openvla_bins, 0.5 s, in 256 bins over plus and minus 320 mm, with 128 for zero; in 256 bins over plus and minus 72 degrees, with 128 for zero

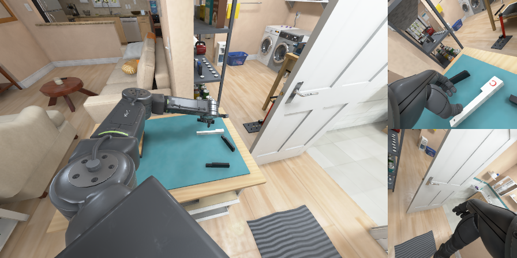R 472 -72 97, 0 70 72, 67 -54 52, 81, tips 13 -10 103, 18 89 104, 3 90 105, -11 90 102, -24 88 86. L 83 -31 759, 1 70 72, 4 71 -70, 25, tips 13 -20 104, 17 -58 105, 4 -58 105, -10 -59 102, -23 -60 92. Base. Head 42 46. Camera 1433, 0 -69 -72

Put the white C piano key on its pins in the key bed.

128 128 128 128 128 128 255 128 128 128 128 128 128 128 128 128 128 128 128 128 128 128 130 134 133 128 127 127 80 128 128 128 128 128 128 128 128 128 128 128 128 128 128 128 128 128 128 128 128
